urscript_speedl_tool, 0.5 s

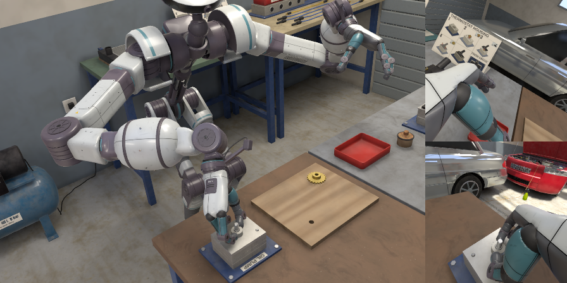R -15 746 738, 34 92 -17, -39 -3 -92, 12, tips 24 36 133, 26 80 135, 9 56 79. L 432 538 1214, -31 61 -73, -94 -12 31, 119, tips 21 13 152, 30 -130 154, 6 -130 154. Camera 810, -6 53 85, 99 11 0

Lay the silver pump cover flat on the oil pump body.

speedl(in_tool([0.005, 0.000, -0.016, 0.00, 0.00, 0.00]), a=5) # right
rq_move(227) # right
set_thumb([-0.003, -0.028, 0.011]) # right
set_index([-0.004, 0.027, 0.011]) # right
set_middle([0.000, 0.000, 0.000]) # right
speedl(in_tool([0.000, 0.000, 0.000, 0.00, 0.00, 0.00]), a=5) # left
rq_move(0) # left
set_thumb([0.000, 0.000, 0.000]) # left
set_index([0.000, 0.000, 0.000]) # left
set_middle([0.000, 0.000, 0.000]) # left
